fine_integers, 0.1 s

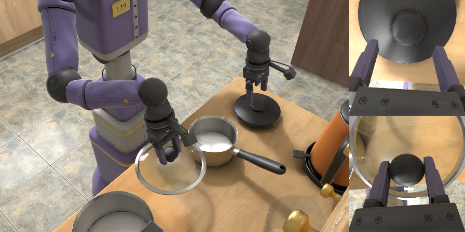R 429 -202 131, 26 0 -97, 0 -100 0, 40. L 448 178 79, 17 0 -99, 0 -100 0, 68. Camera 775 -570 789, -46 52 -72, 75 66 -1
42940,-20244,13144,31120,36,4096,4012,44753,17781,7946,-31290,18,-2705,6800

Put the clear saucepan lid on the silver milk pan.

43187,-16784,15576,31133,39,4089,3014,44770,17794,7938,-31292,30,-2680,6800
